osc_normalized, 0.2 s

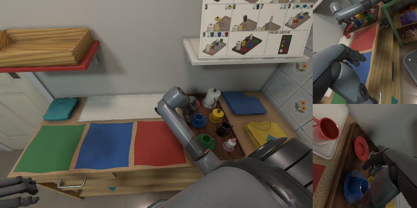R 422 -404 94, -40 -26 -88, 65 -76 -6, 74, tips 17 2 124, 28 92 125, 6 92 125, -13 40 66. L 312 280 238, 0 0 -100, -17 99 0, 96, tips 17 13 122, 29 -106 123, 6 -107 125, -18 -107 121. Base. Head -28 48. Camera 120 -37 660, 59 -31 -74, -47 -88 0

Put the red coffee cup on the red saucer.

[0.064, 0.148, -0.006, 0.039, 0.046, 0.222, -0.54, 0.000, 0.000, 0.000, 0.000, 0.000, 0.000, 0.000, 0.000, 0.000, 0.000, 0.000, 0.000, 0.000, 0.000, 0.000, 0.000, 0.000, 0.000, -1.00, 0.000, 0.000, 0.000, 0.000, 0.000, 0.000, 0.000, 0.000, 0.000, 0.000, 0.000, 0.000, 0.000, 0.000, 0.000, 0.000, 0.000]
